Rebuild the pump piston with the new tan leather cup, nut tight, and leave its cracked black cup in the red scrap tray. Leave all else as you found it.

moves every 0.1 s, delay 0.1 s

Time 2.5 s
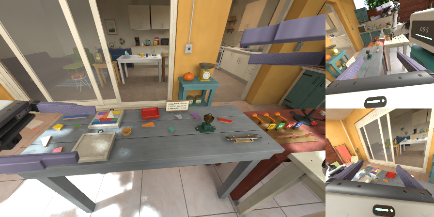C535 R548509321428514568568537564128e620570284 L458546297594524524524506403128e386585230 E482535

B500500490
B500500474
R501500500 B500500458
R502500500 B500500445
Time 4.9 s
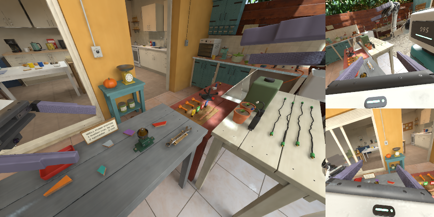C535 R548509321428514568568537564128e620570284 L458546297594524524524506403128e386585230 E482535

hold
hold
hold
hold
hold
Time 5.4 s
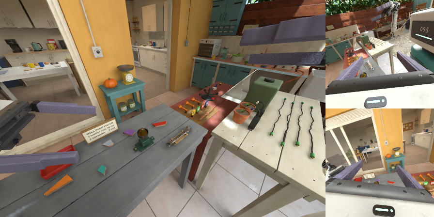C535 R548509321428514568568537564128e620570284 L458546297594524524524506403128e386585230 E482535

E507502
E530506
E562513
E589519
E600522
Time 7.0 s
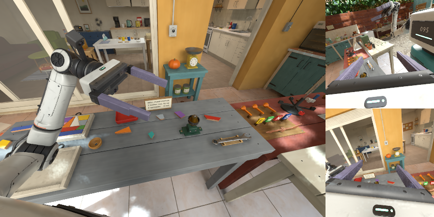C542 R589506285474514596591537519128e630568215 L499544311593524472470506405128e403583291 E513542

L505501508502497500500
L507501512502495499500
L509502516504493499500
L510503521505491499500e497499499
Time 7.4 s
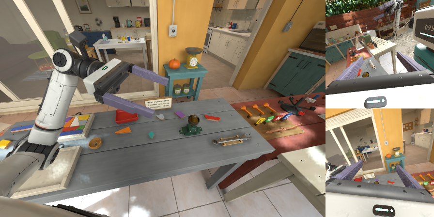C542 R589506285474514596591537519128e630568215 L500544314594524477474508404128e404583291 E513542

L511503526507490498500e496498499
L512502531508488498500e498499500
L512502534510487498500e499499500
L511501537512486498500e499500499
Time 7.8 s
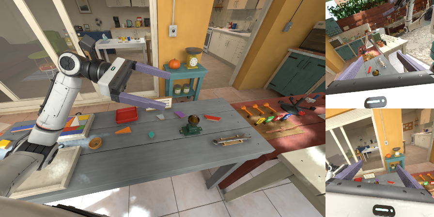C542 R589506284474514596591537519128e631568215 L506545326597523494490518402128e403582291 E513542

L509499540515485497500e499499499
L508497541517484497500e498498500
L506494541520484498500e498498500
L503489539523484498500e499498500
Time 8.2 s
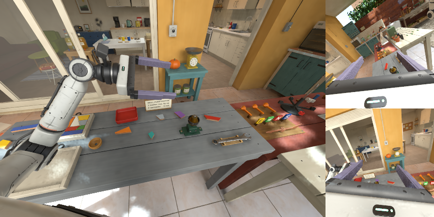C542 R589506284474514596591537519128e630568216 L510545343596518520512539409128e403582291 E513542

L501483536526485498500e498499500
L500478531529486498500e498498501
L498472525532486498500e498498501
L497465516535487499500e499498501
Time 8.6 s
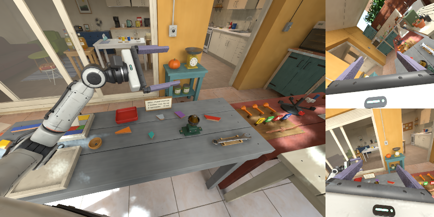C542 R589506285474514596591537519128e630568215 L511538359589502546531570436128e402581292 E513542

L497459506538489500500e499497502
L498455496541490500500e499495503
L499452484544491501500e500495503
L500451472547492503500e500494504
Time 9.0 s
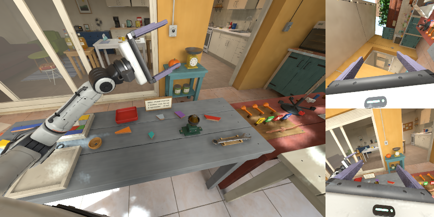C542 R589506285474514596591537519128e631568215 L510520362580471553539592492128e401579293 E513542

L502454461550492504500e499492505
L504460451552493504500e499491506
L507469443553494505500e499489507
L511483438553495507500e499488507
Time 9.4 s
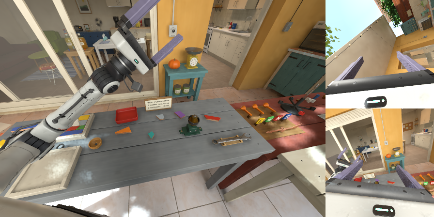C542 R589506284474514596591537519128e630568216 L511500345577443528530572563128e401576295 E513542

L512497436554496508500e499488507
L514513437554497510500e499488506
L515528443553498511500e499487506
L514542451552500512500e499487506
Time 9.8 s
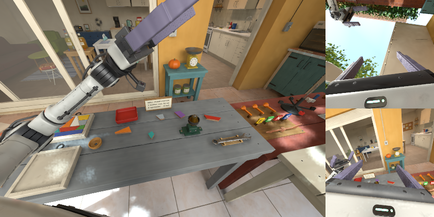C542 R589506285474514596591537519128e630568216 L515497321583444491520513597128e401571298 E513542

L511554462550501514500e499487506
L507563475549501516500e499487506
L502569488547502518500e500487506
L495571502544503519500e500487505
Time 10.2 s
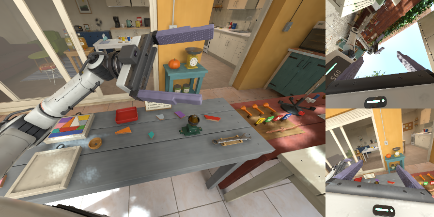C542 R589506285474514596591537519128e630568215 L521521300591490459526437573128e401566300 E513542

L488569514540503520500e499487504
L482565523538502522500e499487504
L476559531535502523500e499488504
L470551538532502523500e500488504
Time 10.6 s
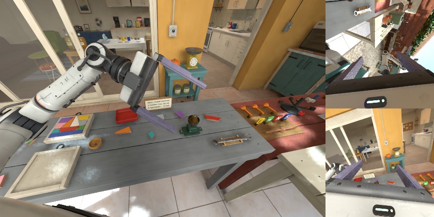C542 R589506284474514596591537519128e630568216 L516552305584543465551417522128e400561302 E513542

L465543542528501523500e499488503
L461534542525500523500e501491503
L460525541523500522500e499491502
L460518539520499521500e499490502
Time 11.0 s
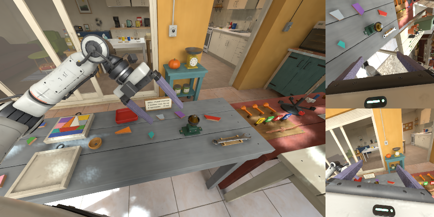C542 R589506285474514596591537519128e630568215 L501572323561579491578438487128e400556303 E513542

L459512536517498520500e500492502
L461506533515497518500e501493502
L463502528512497517500e501493502
L466499523510497515500e500494501
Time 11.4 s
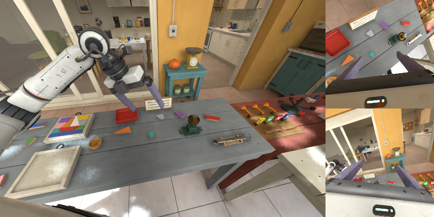C542 R589506285474514596591537519128e631568215 L485577337538592513591466477128e399552304 E513542

L471497520509497513500e500495501
L475496516507498511500e501497501
L480496512505498509500
L485497508504498506500
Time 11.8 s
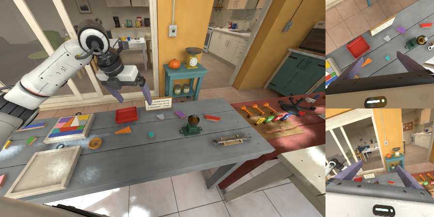C542 R589506284474514596591537519128e630568216 L469576348515595529597492477128e399550304 E513542

L490498505503498504500
L495499503
L499500501500500501500
L500500500
